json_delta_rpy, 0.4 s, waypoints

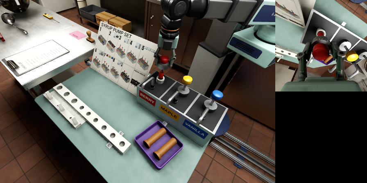R -67 -620 242, 0 0 -100, 65 76 0, 51. Base. Camera 323 -987 634, -57 35 -75, 50 86 2

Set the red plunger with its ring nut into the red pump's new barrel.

{"arm": {"position": {"x": -0.3, "y": -0.1, "z": -57.6}, "grip": 0.42}, "base": {"forward": 0.1, "left": 0.0, "turn_left": 0.0}}
